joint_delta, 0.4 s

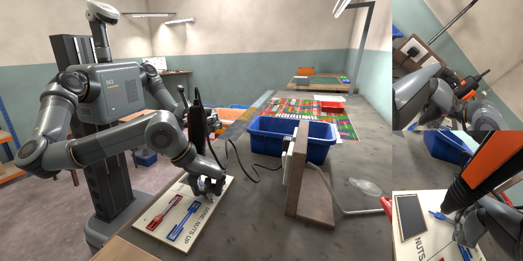R joints 32 51 -22 98 62 -70 -2, 644 -266 12, -1 -1 -100, 84 54 -2, 0, tips 17 34 108, 24 53 109, 6 45 63, -13 39 58. L joints 38 5 -47 90 -16 -23 134, 599 -225 193, 14 -99 1, -99 -14 -5, 37, tips 18 -20 124, 26 -74 125, 6 -74 124, -13 -37 60. Torso joints 501. Base. Camera 816 -664 370, -42 83 -37, 90 43 -5

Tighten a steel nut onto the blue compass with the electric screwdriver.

R499500500501499501500501t501508496i499492495m500500500r500501500 L500500500501500500500485t505464488i498518496m500517494r500500500
